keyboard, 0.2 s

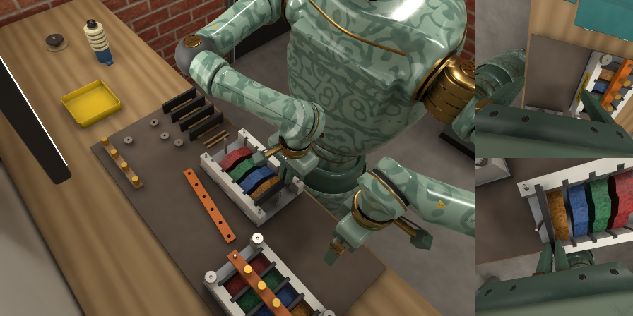R 124 702 432, 0 100 1, -64 -1 77, 7. L 227 641 249, 0 100 0, -77 0 -64, 110. Base. Camera 1597, 1 82 57, 100 -1 0

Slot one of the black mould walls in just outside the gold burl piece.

R> f14 x7
